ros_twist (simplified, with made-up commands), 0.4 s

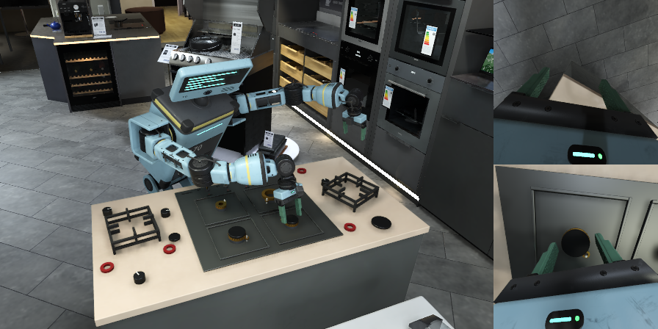R 699 -107 918, 25 -7 -97, -20 -98 2, 70. L 620 575 997, 4 20 -98, 98 -19 1, 95. Base. Camera 1318 -1127 1812, -55 67 -49, 77 64 0

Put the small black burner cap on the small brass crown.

right_twist: {linear: {x: -0.060, y: -0.105, z: 0.039}, angular: {x: 0.08, y: 0.23, z: -0.47}}
right_gripper: {position: 0.070}
left_twist: {linear: {x: 0.000, y: 0.000, z: 0.000}, angular: {x: 0.00, y: 0.00, z: 0.00}}
left_gripper: {position: 0.095}
cmd_vel: {linear: {x: 0.000, y: 0.000}, angular: {z: 0.000}}
